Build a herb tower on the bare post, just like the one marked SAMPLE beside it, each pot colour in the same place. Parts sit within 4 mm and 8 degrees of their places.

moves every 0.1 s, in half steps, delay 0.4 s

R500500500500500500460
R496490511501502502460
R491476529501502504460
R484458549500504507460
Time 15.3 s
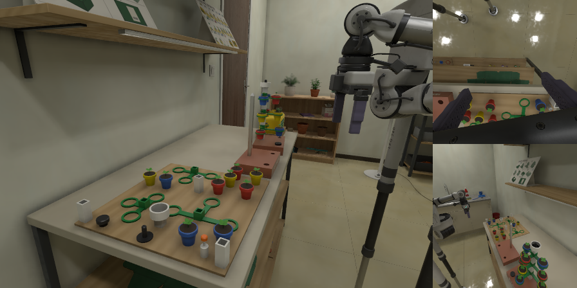C517 R580532398500600500486500401110e658498358

R480442564500506507460
R485430571502506509460e461448514
R493424572503506510460e473446517
R504418569504508512500e473460515
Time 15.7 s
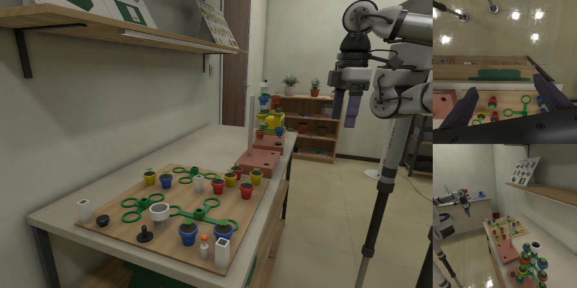C517 R579529402498600500485500401080e656497358

R510416564505510514500e458484504
R516414558505510514500e462488503
R520414555503512515500e465484506
R522412556505512516500e450488507
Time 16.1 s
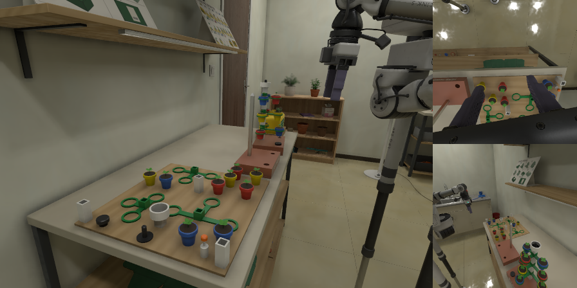C517 R577515416491600501480499402060e649487361

R522414556506512518500e436492508
R516426548506510515500e430494509
R511442539504510512500e436496510
R506464525503506508500e452498508
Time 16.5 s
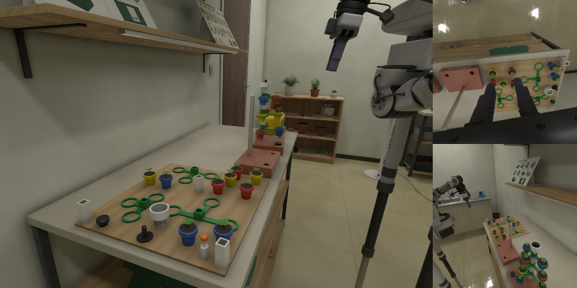C517 R580497428481598504473499404030e642483362

R503484510
hold
hold
R496502498500500500518
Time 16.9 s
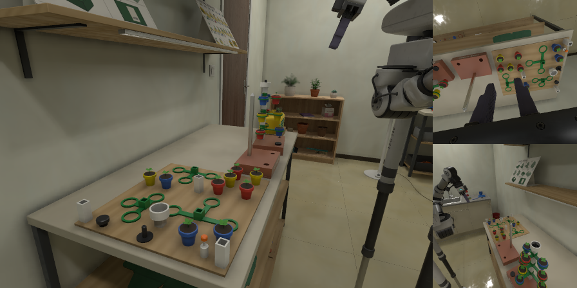C517 R584483437472595510466499406030e629481364

R480518490499494498500e509504496
R463536480499488496500e522504493
R443556467498484494500e528508491
R432566458498480494500e516516491
R424574454498478494500e500522490
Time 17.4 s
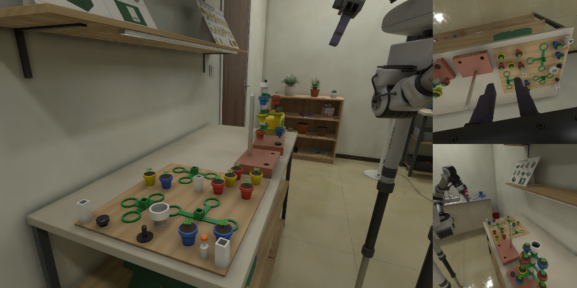C517 R584482438471595510466500406030e626481364

R421574457498478494500e487524490
R421576457498478494500e482520493
R422574455499478496500
R422574455499478496500
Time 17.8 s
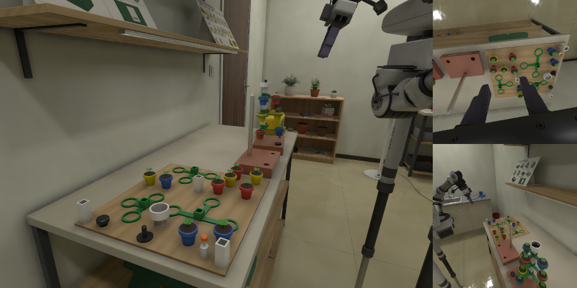C517 R571494431474596506478500402048e629484362

R421574457498478494500
R421576457500478493500
R421576457501478494500
R421574457501478494500
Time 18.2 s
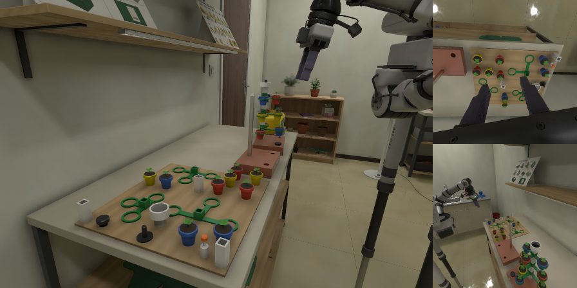C517 R558507423478597502491500400048e626487361

R421574457499478496500
R421574457499478496500
R421574457501478494500
R421574457501478494500
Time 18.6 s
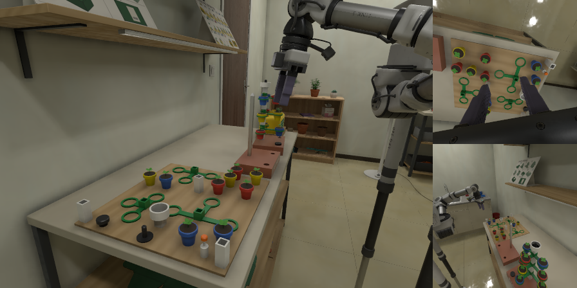C517 R542522414483598499506500400048e619492361

R421576457501478494500
R422574458501478494500
R420574459502476493500
R419574458501476494500
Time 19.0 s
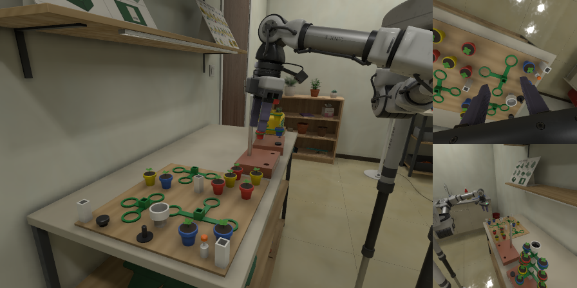C517 R524539404488599497523500403048e607499363

R419574458502478496500
R420574459502480496500
R420574459502480496500
R420574459502480496500
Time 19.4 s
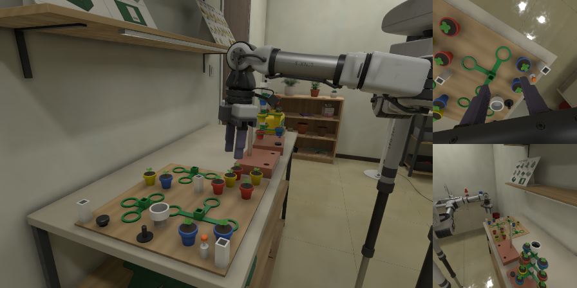C517 R510552397493600497536500407048e598505366

R423570460503482498500
R435560466502486499500
R449544475502490499500
R470524487
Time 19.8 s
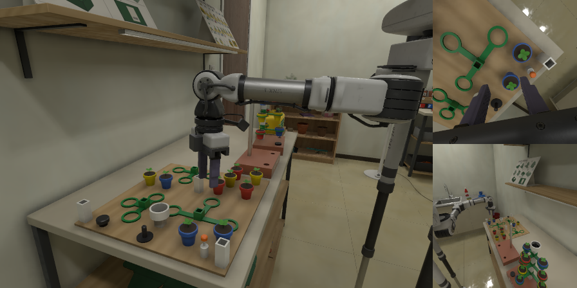C517 R494567388498600498550500413048e585513374

hold
R497500500498500501500
hold
hold
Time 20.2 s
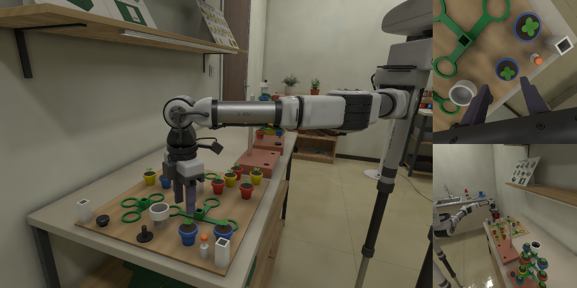C517 R481580381500600500558500419048e571520386

B503503498
B507509493
R500500500 B512517488
B517524483
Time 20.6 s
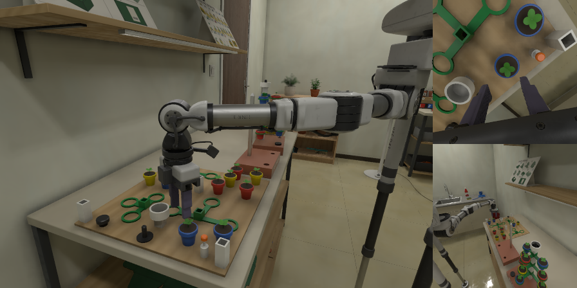C517 R480581381500600500559500419048e570521388

B522529480
B526534476
B529538473
B531541471
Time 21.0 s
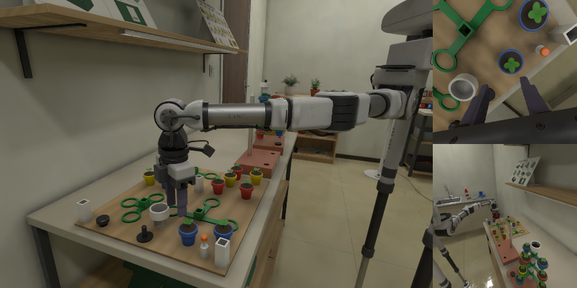C517 R476580382500600500557500418048e566521388

B533542470
B533542469
B532541469
B530540471
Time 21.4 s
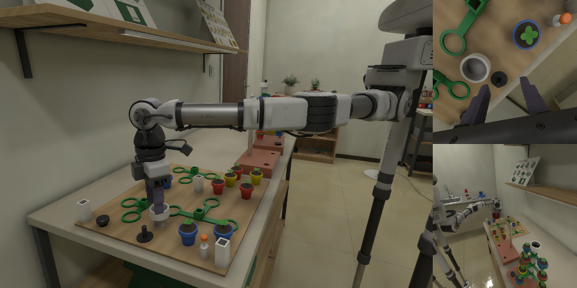C517 R461580385500600500552500415048e552521385

B528537474
B525533477
B521528480
B517522484
